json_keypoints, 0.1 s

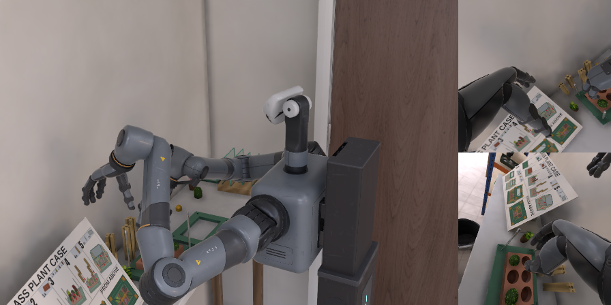R 439 136 157, 0 0 -100, 37 93 0, 36, tips 17 21 124, 26 73 124, 6 73 125, -13 42 61. L 449 300 332, 0 0 -100, -100 0 0, 96, tips 17 13 122, 29 -106 123, 6 -107 125, -18 -107 121. Camera -452 1290 1015, 44 -81 -39, -88 -47 -3
{"right": {"points": [438.8, 136.3, 277.0, 428.5, 110.5, 157.0, 449.2, 162.3, 157.1], "thumb": [16.6, 20.5, 123.7], "index": [25.9, 72.7, 124.5], "middle": [5.6, 72.9, 124.6], "ring": [-13.4, 41.8, 61.4]}, "left": {"points": [448.9, 300.6, 451.6, 391.3, 300.1, 331.4, 507.3, 300.2, 331.8], "thumb": [16.9, 12.7, 121.9], "index": [29.1, -106.0, 123.5], "middle": [5.6, -106.9, 124.6], "ring": [-18.0, -107.0, 121.0]}}

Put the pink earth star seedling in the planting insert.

{"right": {"points": [451.1, 105.0, 307.9, 438.0, 80.5, 187.9, 464.4, 129.6, 187.9], "thumb": [16.7, 20.2, 123.7], "index": [25.5, 72.1, 124.5], "middle": [5.6, 73.2, 124.6], "ring": [-13.4, 40.8, 66.4]}, "left": {"points": [448.9, 300.1, 451.7, 391.3, 299.7, 331.5, 507.3, 299.8, 331.9]}}
